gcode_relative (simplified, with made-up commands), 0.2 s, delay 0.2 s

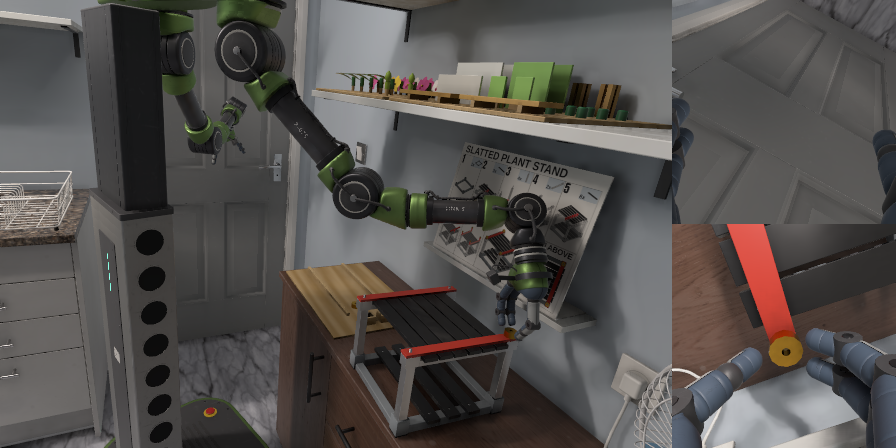R 383 -775 1018, 4 7 -100, 56 83 8, 31, tips 0 -25 145, 12 24 147, -12 23 146. L 532 684 1111, 33 34 -88, -94 6 -33, 126, tips 0 75 145, 12 -74 147, -12 -74 147. Base. Camera -440 -1066 1471, 66 68 -32, 73 -67 8

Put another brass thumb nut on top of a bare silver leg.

T1 G91 G1 X10.8 Y41.1 Z10.8 A-0.5 B-0.2 C3.4 S29.2
T1 M100 (middle) 0.0 -2.2 0.0
